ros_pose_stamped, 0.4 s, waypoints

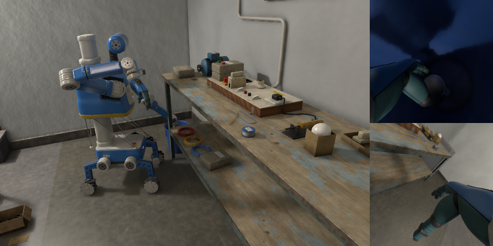R 320 -499 823, 0 0 -100, 57 -82 0, 96, tips 15 -12 123, 21 106 124, 4 106 125. L 415 443 97, -34 -22 -91, -77 -49 41, 52, tips 15 -14 124, 21 -81 125, 4 -81 126. Base. Camera 583 -1819 1298, -3 91 -41, 100 1 -5
right_pose: {position: {x: 0.3198, y: -0.4993, z: 0.8235}, orientation: {x: 0.953, y: 0.301, z: 0.001, w: 0.001}}
right_gripper: {position: 0.0960}
right_thumb: {thumb_x: 0.0150, thumb_y: -0.0120, thumb_z: 0.1231}
right_index: {index_x: 0.0212, index_y: 0.1056, index_z: 0.1243}
right_middle: {middle_x: 0.0040, middle_y: 0.1063, middle_z: 0.1253}
left_pose: {position: {x: 0.4152, y: 0.4434, z: 0.0972}, orientation: {x: 0.857, y: -0.471, z: -0.098, w: 0.184}}
left_gripper: {position: 0.0518}
left_thumb: {thumb_x: 0.0148, thumb_y: -0.0142, thumb_z: 0.1240}
left_index: {index_x: 0.0207, index_y: -0.0812, index_z: 0.1252}
left_middle: {middle_x: 0.0044, middle_y: -0.0809, middle_z: 0.1256}
base: {forward: 0.0000, left: 0.0000, turn_left: 0.000}

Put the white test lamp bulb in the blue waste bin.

right_pose: {position: {x: 0.3197, y: -0.4993, z: 0.8234}, orientation: {x: 0.954, y: 0.301, z: 0.001, w: 0.001}}
left_pose: {position: {x: 0.4143, y: 0.4448, z: 0.0869}, orientation: {x: 0.858, y: -0.470, z: -0.099, w: 0.182}}
left_gripper: {position: 0.0371}
left_thumb: {thumb_x: 0.0162, thumb_y: -0.0345, thumb_z: 0.1205}
left_index: {index_x: 0.0204, index_y: -0.0664, index_z: 0.1232}
left_middle: {middle_x: 0.0048, middle_y: -0.0755, middle_z: 0.1250}
